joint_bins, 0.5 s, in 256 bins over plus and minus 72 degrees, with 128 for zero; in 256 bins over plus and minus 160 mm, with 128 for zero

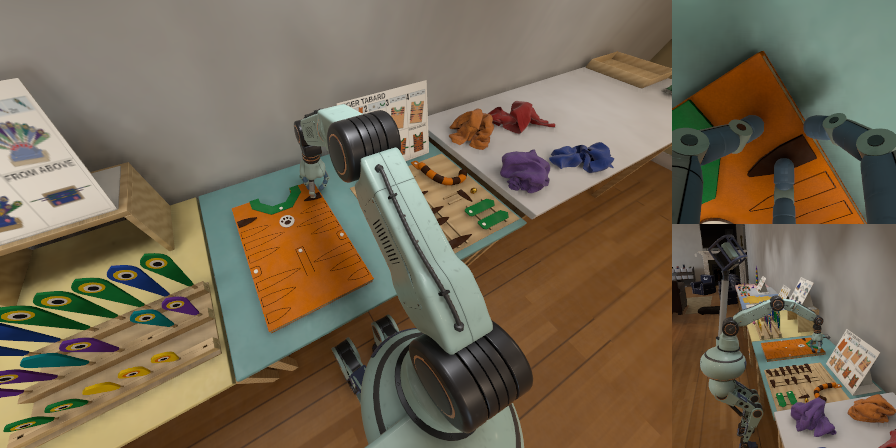R joints 4 51 62 1 57 148, 620 -39 43, 0 1 -100, -88 -47 -1, 38, tips 0 -27 147, 23 14 147, -23 14 146. Torso joints 216. Base. Head -28 55. Camera 38 176 692, 50 -27 -82, -47 -88 0

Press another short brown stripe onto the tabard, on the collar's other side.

131 120 136 129 128 119 83 128 125 127 131 130 128 125 130 128 128 128 128 128 128 128
